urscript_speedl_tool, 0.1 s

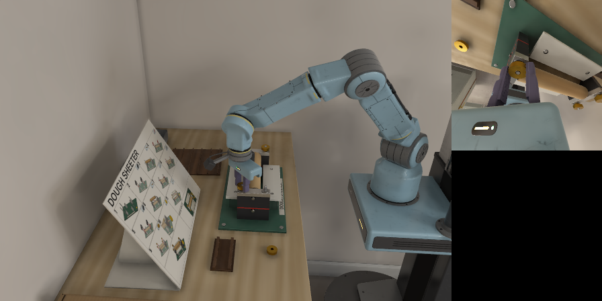R 34 656 947, 0 100 0, -57 0 82, 27. Base. Camera 783, 0 50 87, 100 1 0

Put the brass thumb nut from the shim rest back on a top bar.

speedl(in_tool([-0.033, -0.008, 0.001, 0.02, 0.00, 2.10]), a=5)
rq_move(194)
set_base([0.000, 0.000, 0.00])
